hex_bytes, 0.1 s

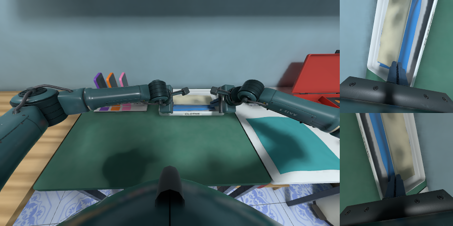R 210 396 460, -25 76 60, 1 -61 79, 2. L 7 399 461, 22 77 60, 0 61 -79, 2. Base. Head 0 45. Camera 440, 0 71 71, 100 0 0

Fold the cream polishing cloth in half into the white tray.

800800800800800800D5F800800800800800800D4F800800800800800
